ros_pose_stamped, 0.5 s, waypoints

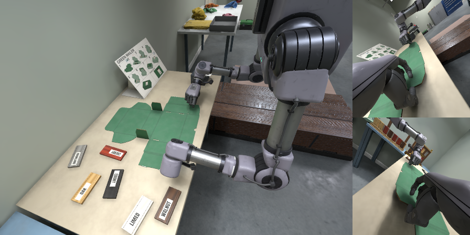R 353 -172 21, 9 28 -95, 15 94 29, 12, tips 15 27 108, 23 65 109, 5 44 74, -11 40 66, -27 38 60. L 357 177 7, 8 -29 -95, -15 94 -30, 12, tips 15 -27 109, 23 -65 109, 5 -44 74, -11 -40 66, -27 -38 60. Base. Camera 199 642 714, 23 -69 -68, -97 -25 -7
right_pose: {position: {x: 0.3532, y: -0.1720, z: 0.0212}, orientation: {x: 0.083, y: 0.985, z: 0.147, w: 0.031}}
right_gripper: {position: 0.0123}
right_thumb: {thumb_x: 0.0150, thumb_y: 0.0271, thumb_z: 0.1084}
right_index: {index_x: 0.0226, index_y: 0.0652, index_z: 0.1093}
right_middle: {middle_x: 0.0050, middle_y: 0.0436, middle_z: 0.0742}
right_ring: {ring_x: -0.0113, ring_y: 0.0400, ring_z: 0.0659}
right_little: {little_x: -0.0271, little_y: 0.0380, little_z: 0.0598}
left_pose: {position: {x: 0.3569, y: 0.1769, z: 0.0065}, orientation: {x: -0.079, y: 0.985, z: -0.148, w: 0.029}}
left_gripper: {position: 0.0124}
left_thumb: {thumb_x: 0.0151, thumb_y: -0.0269, thumb_z: 0.1087}
left_index: {index_x: 0.0225, index_y: -0.0647, index_z: 0.1093}
left_middle: {middle_x: 0.0050, middle_y: -0.0438, middle_z: 0.0738}
left_ring: {ring_x: -0.0113, ring_y: -0.0400, ring_z: 0.0661}
left_little: {little_x: -0.0271, little_y: -0.0379, little_z: 0.0599}
base: {forward: 0.0000, left: 0.0000, turn_left: 0.000}

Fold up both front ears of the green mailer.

right_pose: {position: {x: 0.3531, y: -0.1374, z: 0.0652}, orientation: {x: 0.065, y: 0.982, z: 0.174, w: 0.029}}
right_gripper: {position: 0.0108}
right_thumb: {thumb_x: 0.0164, thumb_y: 0.0289, thumb_z: 0.1086}
right_index: {index_x: 0.0223, index_y: 0.0654, index_z: 0.1094}
right_middle: {middle_x: 0.0050, middle_y: 0.0439, middle_z: 0.0745}
right_ring: {ring_x: -0.0112, ring_y: 0.0399, ring_z: 0.0652}
left_pose: {position: {x: 0.3565, y: 0.1761, z: 0.0063}, orientation: {x: -0.080, y: 0.985, z: -0.149, w: 0.029}}
left_gripper: {position: 0.0107}
left_thumb: {thumb_x: 0.0162, thumb_y: -0.0290, thumb_z: 0.1076}
left_index: {index_x: 0.0225, index_y: -0.0650, index_z: 0.1096}
left_middle: {middle_x: 0.0050, middle_y: -0.0438, middle_z: 0.0737}
left_ring: {ring_x: -0.0112, ring_y: -0.0399, ring_z: 0.0660}
left_little: {little_x: -0.0271, little_y: -0.0379, little_z: 0.0593}
base: {forward: 0.0002, left: -0.0001, turn_left: 0.000}
